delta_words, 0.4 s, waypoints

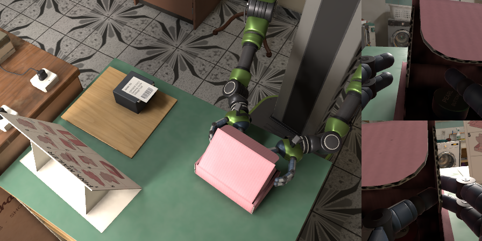R 88 1089 629, -57 -7 -82, -82 0 57, 0, tips 0 10 139, 12 25 146, -12 25 145. L 233 1090 520, -70 -5 -71, -71 1 71, 55, tips 0 34 145, 12 -38 146, -12 -39 146. Base. Camera 1989, -3 83 55, 100 4 0

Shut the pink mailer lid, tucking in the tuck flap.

R right 0 tipaway 0t500509493i500489497m500491497 L right 44 up 6 away 20 tipaway 3 cw 1 tipright 2 close 5t500499500i500505500m500506500 B500500500
